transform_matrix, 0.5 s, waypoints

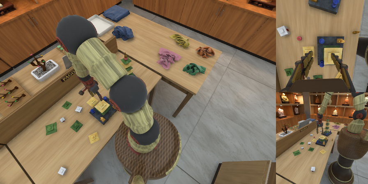R 493 -153 947, -1 0 -100, -99 17 1, 70. Base. Camera 4 131 1832, 21 -45 -87, -90 -43 0
matrix: -0.165 -0.986 -0.008 0.493 -0.986 0.165 0.004 -0.153 -0.002 0.009 -1.000 0.947; gripper: 0.070
base: 0.000 0.000 0.000

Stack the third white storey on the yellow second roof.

matrix: 0.042 -0.999 -0.008 0.632 -0.999 -0.042 0.005 -0.253 -0.005 0.008 -1.000 0.917; gripper: 0.071
